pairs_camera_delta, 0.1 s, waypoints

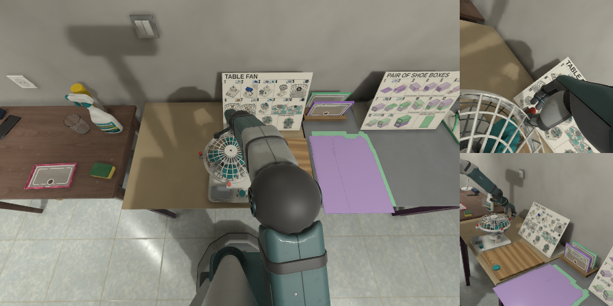R 7 -111 819, 5 40 91, -22 -89 40, 21, tips 16 29 124, 22 66 125, 4 65 125. Base. Head 90 65. Camera 884, 0 -42 -91

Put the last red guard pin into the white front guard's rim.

position x=+8 y=-10 z=-22 rotation rx=-0.6 ry=-0.2 rz=+0.1 grip=+8 thumb thumb_x=-1 thumb_y=-7 thumb_z=+0 index index_x=+0 index_y=+0 index_z=+0 middle middle_x=+1 middle_y=+2 middle_z=+0 | base forward=+0 left=+0 turn_left=+0.0 | head pan=-0.2 tilt=+0.0
